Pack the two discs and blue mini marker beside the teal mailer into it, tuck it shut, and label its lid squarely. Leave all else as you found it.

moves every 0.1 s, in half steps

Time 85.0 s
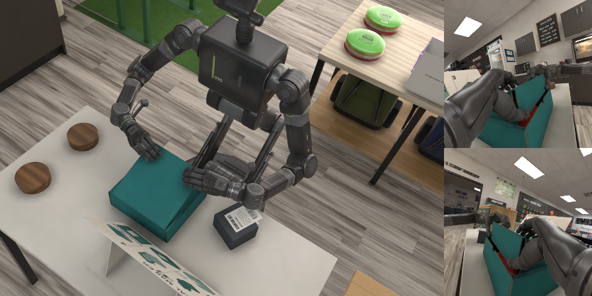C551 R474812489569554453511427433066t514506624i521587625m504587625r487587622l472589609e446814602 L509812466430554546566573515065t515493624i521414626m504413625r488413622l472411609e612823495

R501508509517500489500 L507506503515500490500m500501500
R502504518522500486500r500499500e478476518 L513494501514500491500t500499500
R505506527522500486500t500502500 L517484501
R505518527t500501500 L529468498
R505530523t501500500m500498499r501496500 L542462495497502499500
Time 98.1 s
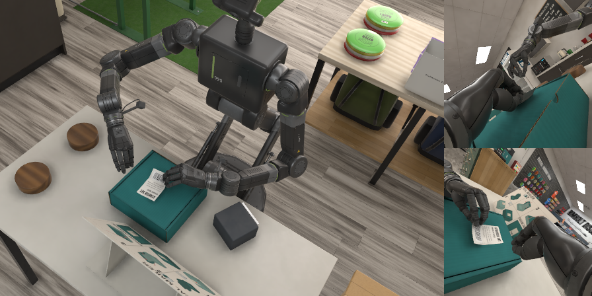C551 R452802468515591463534460415000t514539624i521548625m504550624r488585621l473586609e425790579 L485817466416554503554584499000t515455621i520445627m504446626r488452621l472451609e604827499

hold
R505502497 L503498501499502498500
R510506494 L503496501499504498500
R516512488 L502496499502506499500
R520518483 L502498499504508500500
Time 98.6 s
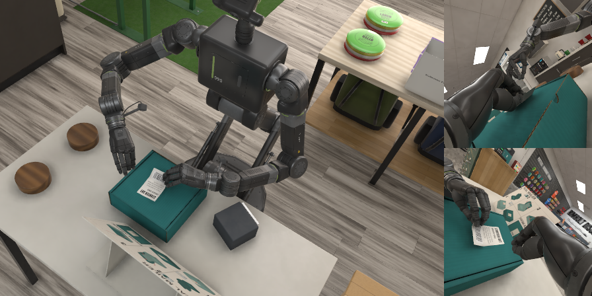C551 R454804467515591462534459415000t514539624i521548625m504550624r488585621l473586609e425791578 L485816466416555506555584497000t515455621i520445627m504446626r488452621l472451609e604826498

R525520480 L502498496511506498500
R526520481 L503500498514504496500
R521514484 L502502499517502494500
R515510490 L500504500519502493500
L500502500516500495500t498484492r501502499
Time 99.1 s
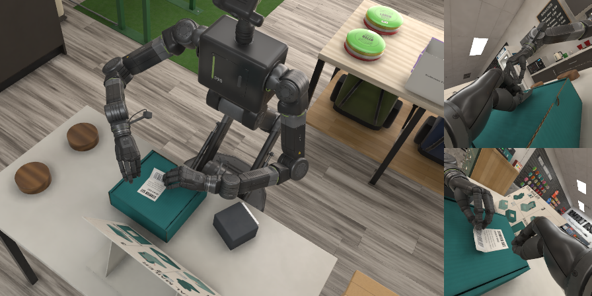C551 R459808462515591463534460415000t514539624i521548625m504550624r488585621l473586609e428794574 L486817466419557516558581506000t515455621i520445627m504446626r488452621l472451609e604825495

L500500500510500496500
R501498502500498500500
L501498502502500499500
hold
hold
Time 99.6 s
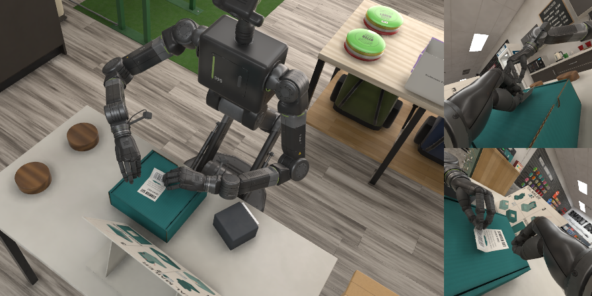C551 R459808462516592463535460415000t514539624i521548625m504550624r488585621l473586609e428794574 L486817466420557517559580509000t515455621i520445627m504446626r488452621l472451609e604825494

L501496502
L501494502
L501492502500504500500
L500492500500506500500m501507497r500501500
L501494497500508500500
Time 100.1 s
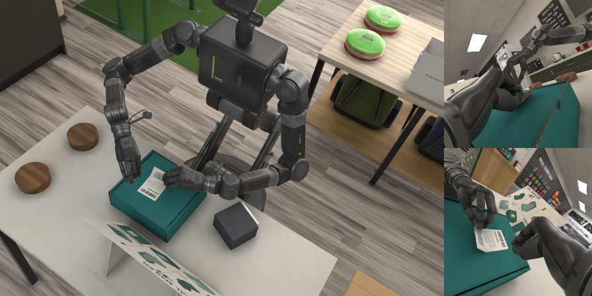C551 R459808463516591463535460415000t514539624i521548625m504550624r488585621l473586609e428794574 L485816466421558520560580508000t515455621i520445627m504446627r488452621l472451609e604824493

L502496496500508500500
L502498496500508500500
L501500497501506502500t499483492r500502499
L502502499500504500500
L503502501
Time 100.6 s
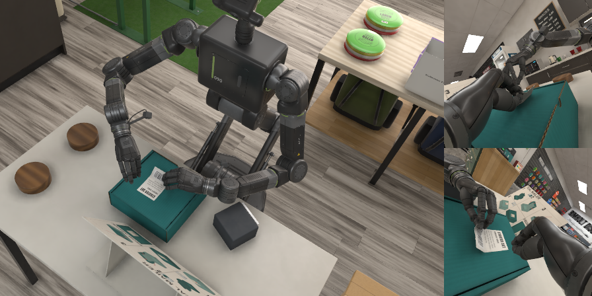C551 R459808463516591463535460415000t514539624i521548625m504550624r488585621l473586609e428794574 L486816466422557524560580504000t515454621i520445627m504446627r488453621l472451609e602824491

hold
hold
hold
R507502496
R515506490
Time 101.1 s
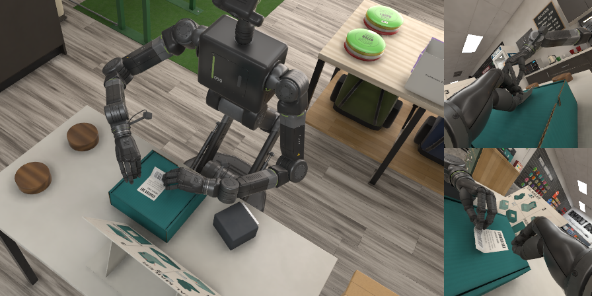C551 R459809462516591463535460415000t514539624i521548625m504550624r488585621l473586609e428794573 L486817466422558524560580504000t515454621i520445627m504446627r488453621l472451609e602824491

R529512482
R536516475
R541520472
R540522473
R532526480
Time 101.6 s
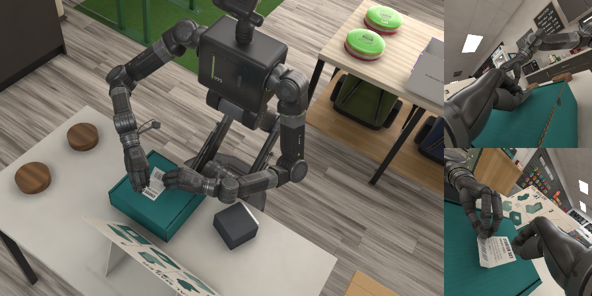C551 R468814455516592463535460415000t514539624i521548625m504550624r488585621l473586609e432798567 L486817466422558524560580504000t515454621i520445627m504446627r488453621l472451609e602824491

R522530486
R511532495
R504532500
R501528502
R501532502t501505498i500499499m500499500r500499500l500499500
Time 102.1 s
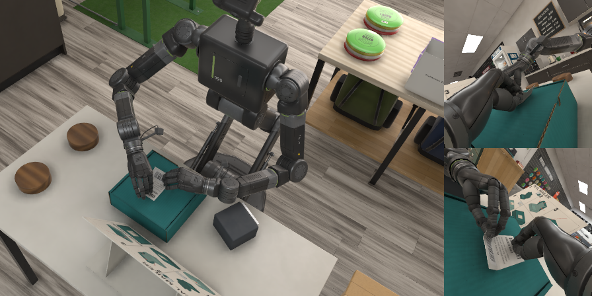C551 R470819454516591462535459416000t514542623i521550625m504550625r488585621l473586609e435801566 L486817466422558524560580504000t515455622i520445627m504446627r488452621l472451609e602824491

R500534500t502512495i500495497m500496499r500498500
R502536499t502516492i499491495m500494497r500497500l499499500
Rt502514494i499492496r500497500l499499500
Ri499492496r500497500l500499500
Rt503513495i498492496r500497500l500498500
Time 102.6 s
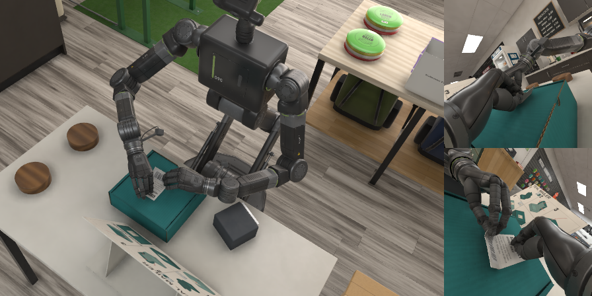C551 R470820454516591461535458416000t513546621i523547625m503550624r488580621l473584609e435802566 L486817466422558524560580504000t514455622i520445627m504446627r488452621l472451609e602824491

Ri498493496r500497500 L501498497
Rt504513495i497493496r500497500
Rr500497500l500498500 Lt499491496i500507498m500503498r500501500
Rt504513495i498492496 L499496498501502497500t500501500i500501500m500501500r500499500
Rr500497500 L496496498500502496500i500499500m500499500l500499500
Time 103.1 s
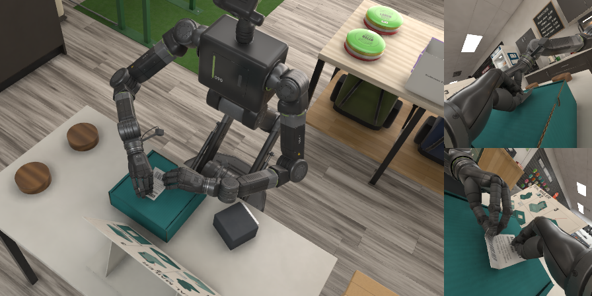C551 R470820454516591461535458416000t513547621i522548625m503550624r488576621l473581609e435802566 L486817466423558524561579504000t514456622i521444627m504446627r488452621l472451609e602824490

Rt505514495l500498500 L493496497499502494500t500501500i500498500m500498500r500498500l500498500
Rr500498500 L492496495499500494500t500501500i500494501m500497500r500497500l500497500
Rr500498500 L492496495500500493500t500501500i500496500m500497500r500497500l500496500
Rr500498500l500498500 L493498497500502493500t500511501i499493498m500491499r500486501l499489500
Rr500498500 L493498497500502493500t501515502i500489498m500493499r500488500l500489500
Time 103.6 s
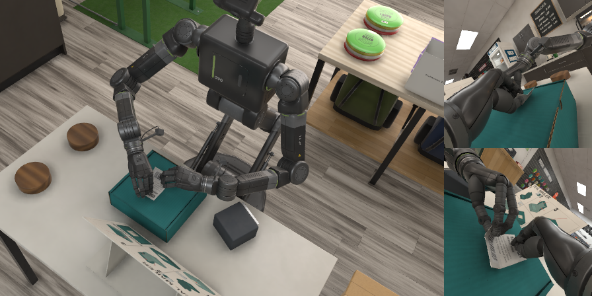C551 R470820454515591461535458416000t513548621i522547625m503551624r488573621l473578609e435802566 L485816466426563524565576502007t515462622i520441627m504438626r488442622l472442609e602822486

Rr500498500 L497500499t501517502i501490499l500492500e506490487
Rr500498500l500498500 L504498502t499515502i501497500r500497500l500495500
Rr500498500 L506496506t498511501i501503499m500500499
Rr500498500 L509494511i500504499
Rr500498500l500498500 L514494510
